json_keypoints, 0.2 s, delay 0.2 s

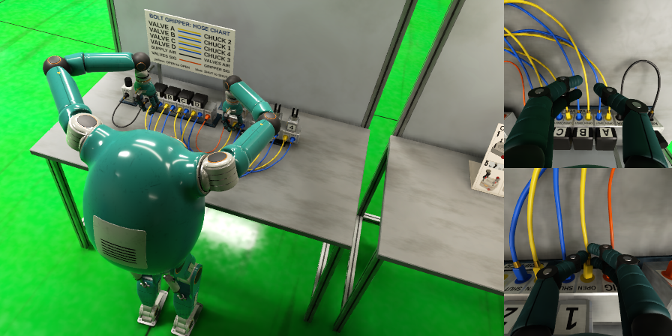R 555 -113 62, -2 -3 -100, 0 100 -3, 0, tips 0 -8 146, 12 7 148, -12 11 147. L 422 227 160, 1 -1 -100, 6 100 -1, 16, tips 0 17 146, 12 -16 147, -12 -16 146. Base. Camera -794 -511 1293, 67 14 -73, 29 -95 8
{"right": {"points": [557.3, -109.2, 182.3, 554.7, -122.8, 62.7, 554.8, -102.6, 62.1], "thumb": [0.0, -8.2, 146.4], "index": [11.5, 7.2, 147.9], "middle": [-11.5, 11.0, 147.2]}, "left": {"points": [421.6, 228.4, 280.2, 423.3, 245.1, 160.0, 421.3, 209.1, 160.4], "thumb": [0.0, 17.1, 145.7], "index": [11.5, -15.8, 146.6], "middle": [-11.5, -16.4, 146.2]}, "base": [0.0, 0.0, 0.000]}

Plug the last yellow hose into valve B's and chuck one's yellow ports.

{"right": {"points": [553.6, -111.1, 182.9, 552.5, -133.2, 63.5, 553.0, -96.2, 62.3], "thumb": [0.0, -18.1, 145.5], "index": [11.5, 17.6, 146.8], "middle": [-11.5, 16.9, 146.4]}, "left": {"points": [423.7, 228.3, 279.5, 425.2, 245.1, 159.3, 423.2, 208.9, 159.7], "index": [11.5, -16.6, 147.1], "middle": [-11.5, -16.5, 146.1]}, "base": [0.2, 0.0, 0.000]}
